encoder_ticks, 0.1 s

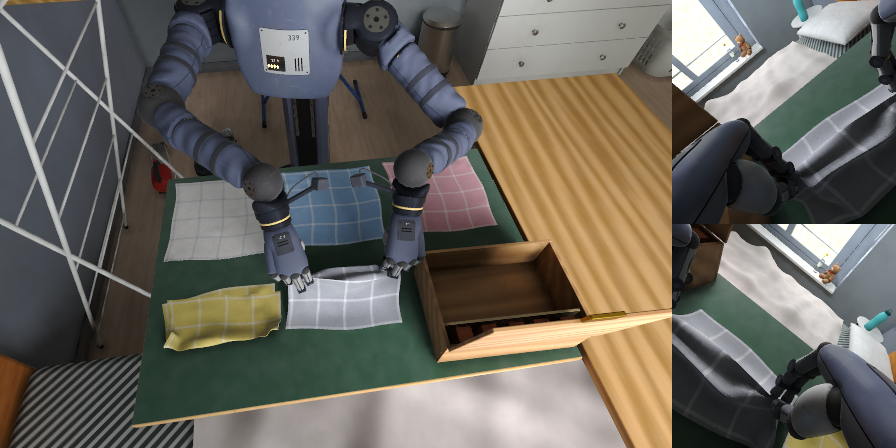R joints 87 1 -89 60 -115 55 -135, 667 117 83, -1 11 -99, 93 38 3, 0, tips 16 42 123, 23 56 125, 6 56 125, -10 43 56, -22 42 51. L joints 51 48 -39 97 47 -77 38, 627 290 83, 4 -10 -99, -100 -8 -4, 0, tips 15 -37 124, 23 -45 124, 6 -48 126, -10 -43 56, -22 -41 51. Torso joints 578. Base. Camera 1029 219 799, -57 -5 -82, -10 100 0
3033,2062,1032,2729,740,2675,516,0,16,42,123,23,56,125,6,56,125,-10,43,56,-22,42,51,2628,2589,1610,3153,2578,1172,2481,0,15,-37,124,23,-45,124,6,-48,126,-10,-43,56,-22,-41,51,578,0,0,2048

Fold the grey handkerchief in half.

3036,2063,1034,2731,744,2679,516,0,18,55,117,22,49,122,6,49,121,-11,43,55,-21,41,51,2630,2591,1611,3156,2582,1167,2482,0,16,-46,122,22,-42,123,6,-44,124,-10,-43,56,-21,-41,51,578,0,0,2048
